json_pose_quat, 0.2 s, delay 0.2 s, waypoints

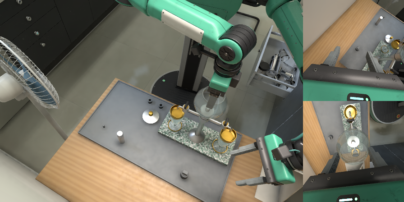R 600 160 355, -1 0 -100, -100 7 1, 78. L 790 277 323, 24 -63 -74, -93 -36 1, 70. Base. Camera 1035 119 925, -50 -20 -84, -36 93 0
{"right": {"position": [0.600, 0.160, 0.355], "rotation": [0.004, 0.683, -0.730, -0.001], "gripper": 0.078}, "left": {"position": [0.790, 0.277, 0.323], "rotation": [0.205, 0.770, -0.527, 0.294], "gripper": 0.070}, "base": [0.000, 0.000, 0.000]}

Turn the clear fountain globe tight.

{"right": {"position": [0.601, 0.160, 0.355], "rotation": [0.005, 0.702, -0.712, -0.001], "gripper": 0.080}, "left": {"position": [0.791, 0.277, 0.323], "rotation": [0.205, 0.770, -0.528, 0.294]}}
